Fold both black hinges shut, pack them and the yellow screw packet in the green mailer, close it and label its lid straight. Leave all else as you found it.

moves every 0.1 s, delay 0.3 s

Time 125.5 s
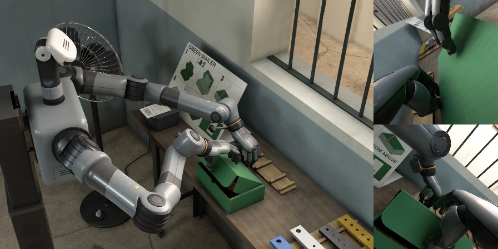C538 R534817611520597512585477548068t517504624i527588625m506588625r484588621e479770505 L558836632505600495427507568004t517463623i524443624m506443625r487443621e454780675

R506508503499500502500t500504500
R506507503498500502500
R505507503498500503500t500505500
R505506503499500503500 Lt502500500
R504504502499500502500t500505500
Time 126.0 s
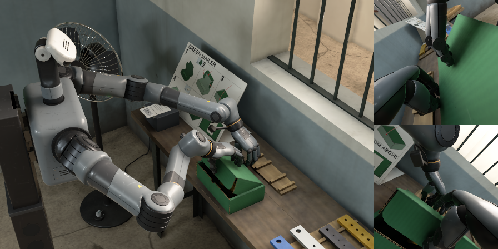C538 R536821612516598509586482549068t517504623i527588625m506588625r484588621e481772508 L558836632505600495427507568004t516463624i524443624m506443625r487443621e454780675

Rt500506500
hold
Lt501501500
hold
R501502500
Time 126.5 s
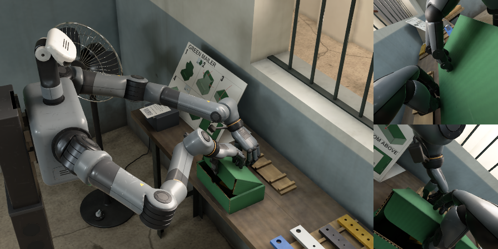C538 R538823613511599506586487549067t516505623i527588625m506588625r484588621e483773511 L558836632505600495427507568004t517463624i524443624m506443625r487443621e454780675

R500507500
R498511500t500505501
R497510499
R497509498500500500500t501506501
R497508498500500500500t501505500i500501499m500499500
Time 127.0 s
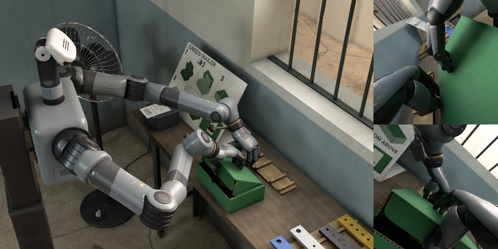C538 R538825613512599507586486549067t516505623i527588625m506589624r484588621e483773511 L558836632505600495427507568004t517463623i524443624m506443625r487443621e454780675

R496509498500500500500t501507500i500497500m500498500r500496500
R496508497i500496500m500496500 Lt501501501
R496507497
R496507497499500503500t500506500r500499500
R495507497498500504500 Lt501500500
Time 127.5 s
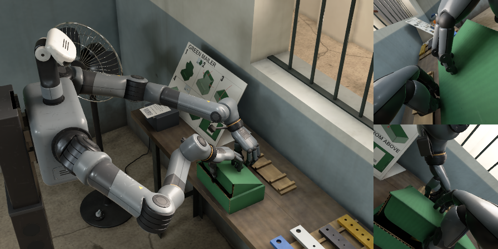C538 R536827613515599508586483549069t517505624i528590624m506592624r484587621e482775510 L558836632505600495427507568004t517464623i524443624m506443625r487443621e454780675

R494506497497500506500
R494505496496500508500t500507500
R494505496496500508500t500509500e504492503
R494506497495500509500t500510500i500494501e506490505 L499495505t499504499i500496500m500496500r500495500
R496507497494501511500t501511500i499493501r500498500e507493507 L496484516t499509499i501490500m500490500r499491500
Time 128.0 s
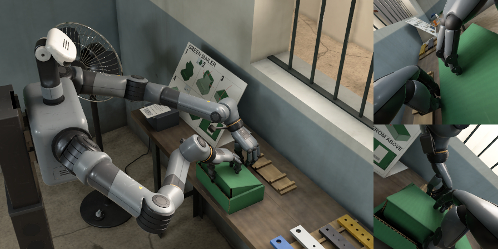C538 R534828612511599506586487549071t517505624i528591624m506594624r484587621e481775509 L558836632505600495427507568005t518464624i524443624m506443625r487443621e454780675

R498506498493501512500t501512500i499492501m500491501 L493474523500498499500t499509500i501490500m500490500r499491500e491492532
R499506499493500512500t501512500i499491501m500491501r500498500 L490467520501493496500r499493500
R499506500494500511500i499493500m500493500 L483469516501488493500
R499505500495500509500t500491500i500501499m500499500r500504500 L469481519501486492500
R499500500496500506500t499500500i500499499m500497500r500496500 L459491524501486492500t500501500
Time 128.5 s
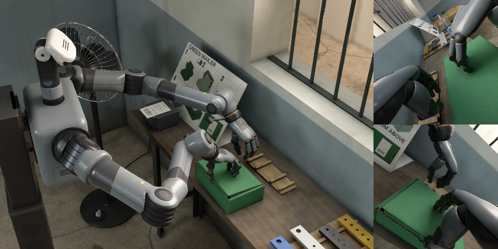C538 R532829610496600498587505549060t517512624i527588625m506590624r484585621e484771512 L556827639507600496425508565022t517472623i525434624m506434624r486434621e452778683

R498491499t499506500i499494500m500492500r501490500 L455498527500487491500
R502483498499497501500i499487500m500488500r501488500 L454502526500487491500
R512478495500490500500t500510500i499488500m500488500r501488500 L454503525500487492500
R520480492500484500500t500503500i499488500m500488500r500495500 L454504524500487491500
R526486489500482500500t500503500i500495500m500495500r500495500 L454505524501487491500
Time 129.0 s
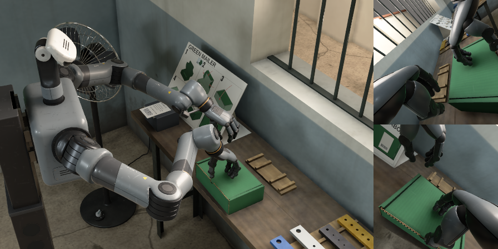C538 R532828610485598491585518549048t517518624i527583625m506582625r485579621e487769516 L537819651524597501413521545025t517474624i525433624m506432624r486432621e431782708

R528491489500482500500t500503500i500495500m500495500r500497500 L454505524501487491500
R529493489500482500500t501505499m500499500r500497500 L454506524500487491500
R529494488501482500500t500501500i500499500r500499500 L454507524500487490500
R529495488501482499500t500505499i500497500m500498500r500499500 L454507524500487490500
R528499487500482499500t500499500i500499500m500499500 L453506523500487490500
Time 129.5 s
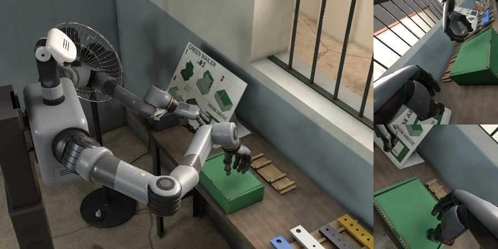C538 R544820605488598487566518573028t517525624i526569625m506569625r485569621e488764515 L512821665540591509410537523025t517474624i525433624m506432625r486432621e401792718

R526506488499482499500 L453507523500487490500
R521509491500485499500 L453508524499486489500
R511505496500492500500 L453508523499486489500
L453507523500487489500e435498462
L453507523500487488500e438494456
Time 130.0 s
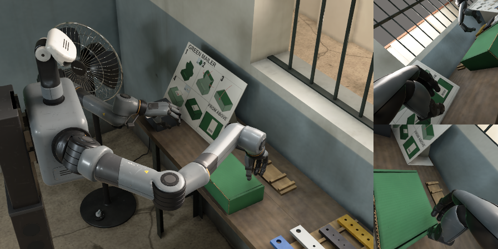C538 R560820598493599484538517591024t517527623i525567625m506567625r486568621e491765521 L487823678554582519416555501025t517474624i525433624m506432625r486432621e366797715

L452508524499487488500e444488454
R500501499 L452510525499487489500e454480461
L455513526499487489500e467474476
L460516530499487488500
L470516528500490490500
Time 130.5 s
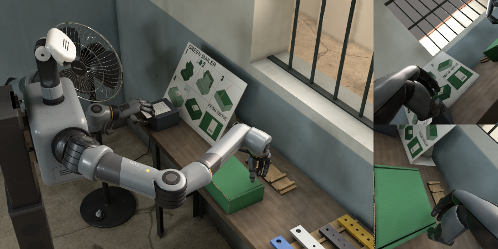C538 R561820598494599484534517592025t517526623i525567625m506567625r486568621e492765524 L461825690565569531433572481025t517474624i525432624m506432625r486432621e331795694

L484510517500494494500
hold
hold
hold
hold
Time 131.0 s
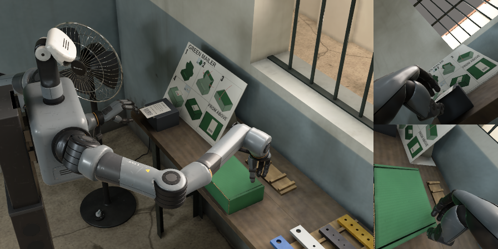C538 R561821598494598484534517592025t517526623i525567625m506567625r486568621e492765523 L446831701570558541450581470025t517474624i525432624m506432625r486432621e321785688

hold
R499499501 L499501502
hold
hold
L513502509
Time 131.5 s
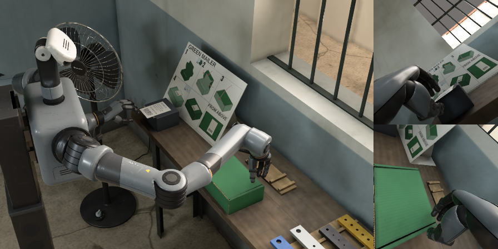C538 R561821598494599484534517592025t517526623i525567625m506567625r486568621e492765523 L446831702570558541450581470025t517474624i525432624m506432625r486432621e321785687

L525504518t500496500i500502500m500503500r500503500
L528503520t500495500i500504500m500505500r500505500
L524502516
L514501508t500499500i500499500m500501500
Lt501495499i500502500m500501500
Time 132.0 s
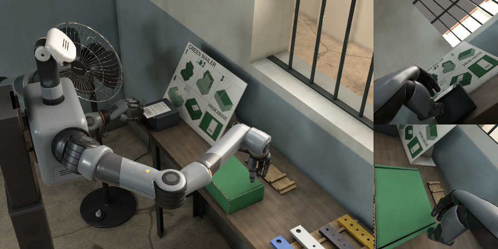C538 R561820598494599484534517592025t517526623i525567625m506567625r486568621e492765523 L453832707570558541450581470023t517472624i525433624m506434625r486433621e325790689

Lt500499500
L499499500t500497499i500501500r500504500
Lt500495498i500503499m500502499r500505500
Lt500496500i500504500m500505500
Lt500498501r500505500
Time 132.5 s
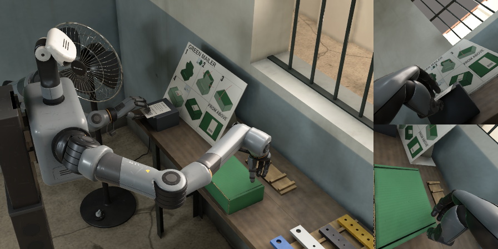C538 R561820598494599484534517592025t517526623i525567625m506567625r486568621e492765523 L458833710570558541450581470014t517467623i525437624m506437625r486437621e329795690

Lm500504501r500505500
Lt500498500i500504500m500505500r500505500
Lt500496500i500504500m500505500r500505500
Lt500495500i500504500m500506499
Lt500501500i500504500m500500499r500501500
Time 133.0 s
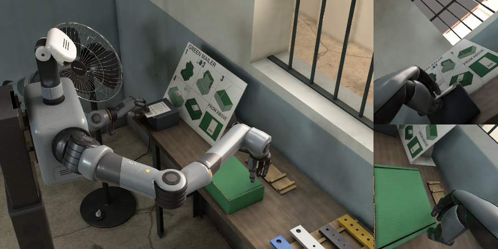C538 R561820598494599484534517592025t517526623i525567625m506567625r486568621e492765523 L458832710570559541450581470006t517464624i525441624m506442625r487445621e329795691

Li500505500
Lt500495499i500501500m500503499r500502499
Lt501489497i500501499m500504499
Lt501485496i500503498m500505499
Li500505498m500506498
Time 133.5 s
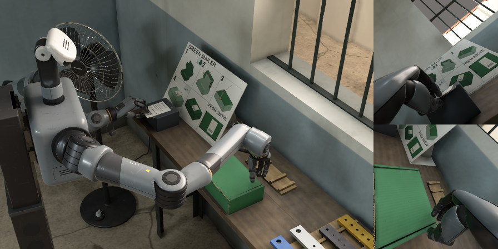C538 R561820598494599484534517592025t517526623i525567625m506567625r486568621e492765523 L458832710570558542450581470004t517465624i524446625m506444624r487447621e329795691

Lr500503499
Lt501491497
Lm500506497
hold
hold
hold
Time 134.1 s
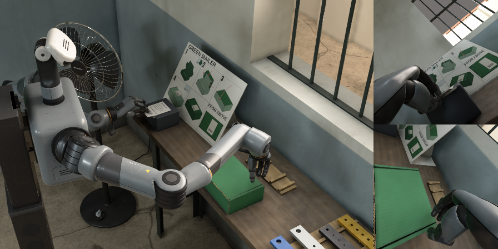C538 R561820598494599484534517592025t517526623i525567625m506567625r486568621e492765523 L458832710570558542450582470000t516460623i524445625m506445625r487447621e329795691

hold
L501497501499501501500
L502490502
L504483502
L504478503
L505468502
L506461500
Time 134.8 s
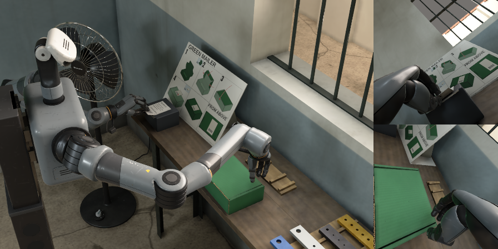C538 R561821598494599484534517592025t517526623i525567625m506567625r486568621e492765523 L459829711570559541449581470000t516459623i524446624m506447624r487448621e328794691

L511467490e505504503
L516479479e514513506
L521490472e521523505
L524497468e528530503
L527499465e533534500
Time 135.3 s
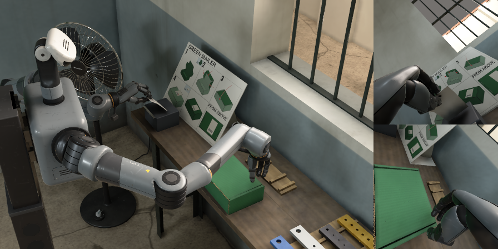C538 R561820598494599484534517592025t517526623i525567625m506567625r486568621e492765523 L463812708570559541449581470000t516459623i524446624m506447624r487450620e328793691

L529500463e538536495
L531501463e542536491
L532500461e544535487
L533500460e546532483
L534500460500501500500e546527481
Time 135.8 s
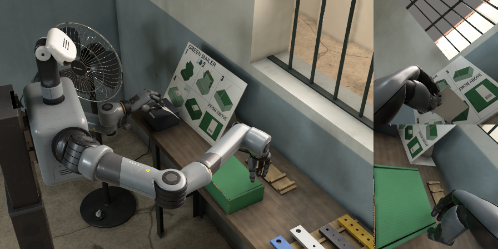C538 R561820598494599484534517592025t517526623i525567625m506567625r486568621e492765523 L477811690570559541450581470000t516459623i524446624m506447624r487450620e345810692

L534500460t502493498i500505498m500505498e546522479
L533500460500501501500
L533500461
L533500461500501500500
L532500460
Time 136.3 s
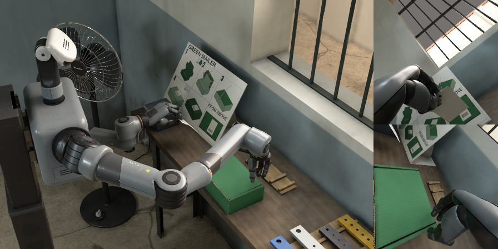C538 R561820598494599484534517592025t517526623i525567625m506567625r486568621e492765523 L496811668570559541450581470000t517459623i524446624m506447624r487450620e370827682

L532500460e544499485
L532500460500501500500e552492497
L531501460e555486501
L530501460e550485493
L530500460e540487479
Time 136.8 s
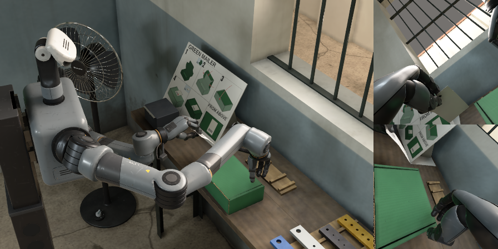C538 R561820598494599484534517592025t517526623i525567625m506567625r486568621e492765523 L514811645570558541449581471000t517459623i524446624m506447624r487450620e395831668

L528500459e532488469
L525502459e531485473
L520506464e531481483
L516511472e526481490
L509515486e517487498
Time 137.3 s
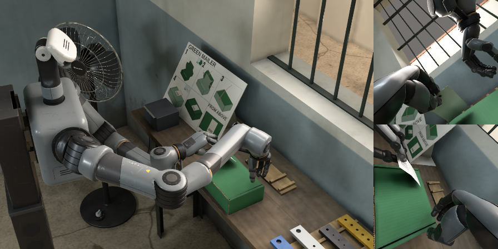C538 R561820598494599484534517592025t517526623i525567625m506567625r486568621e492765523 L531812623570559541449581471000t517459623i524446624m506447624r487450620e420823660

L502517496e509493505
L496517499e505496508
L494515497e503497506
L494515497e502498504
L495513497e501499502
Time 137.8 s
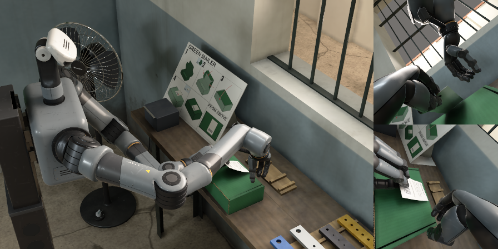C538 R561821598494599484534517592025t517526623i525567625m506567625r486568621e492765523 L536819612570559541449581471000t517459623i524446624m506447624r487450620e432815655

L496510498e501499502
L497507499e502498502
L499504500
hold
hold
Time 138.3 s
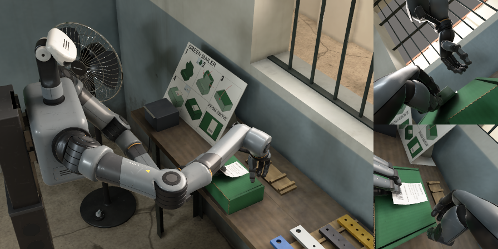C538 R561821598494599484534517592025t517526623i525567625m506567625r486568621e492765523 L534826611570559540449581471000t517459623i524446624m506447624r487450620e434814657

hold
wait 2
L499499499
hold
L500499499
hold
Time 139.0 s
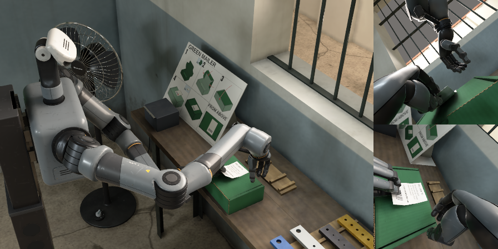C538 R561820598494599484534517592025t517526623i525567625m506567625r486568621e492765523 L533827611570559540449581471000t517459623i524446624m506447624r487450620e434814657

L500500500
hold
L498501500500502500500
L495501500500503500500
L494501499500504500500
